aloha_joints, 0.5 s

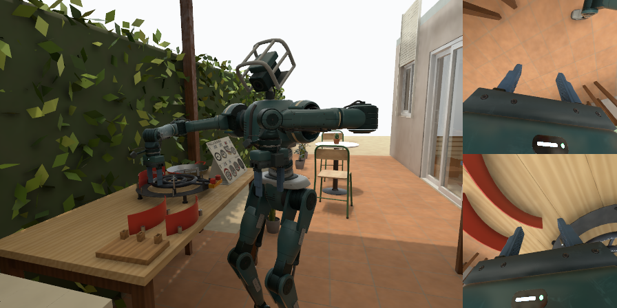R joints 82 46 -85 87 -96 88 35, 518 -256 157, 0 0 -100, 10 -100 0, 69. L joints 101 69 -98 102 -86 91 -66, 441 371 231, 0 0 -100, -99 14 0, 70. Torso joints 434. Base. Camera 1038 911 471, -63 -76 -16, -76 64 -3
[1.756, 1.212, -1.703, 1.775, -1.503, 1.597, -1.153, 0.63, 1.423, 0.798, -1.489, 1.510, -1.667, 1.542, 0.610, 0.62, 0.434, 0.000, 0.000, 0.000]

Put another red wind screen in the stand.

[1.757, 1.212, -1.703, 1.777, -1.503, 1.597, -1.152, 0.63, 1.424, 0.561, -1.507, 1.376, -1.683, 1.528, 0.135, 0.63, 0.434, 0.000, 0.000, 0.000]
